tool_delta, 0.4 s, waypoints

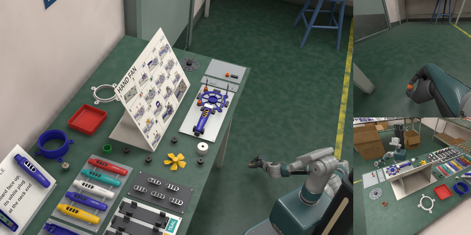R 532 1885 1461, -57 79 23, 37 -1 93, 3, tips 15 33 124, 16 59 125, 6 44 67, -10 41 60, -21 41 54. Base. Camera 1963, 4 72 69, 100 -5 0

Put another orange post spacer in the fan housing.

R563501421500500500497t500505498i501495499m500500500r500500500l500500500 B500500500
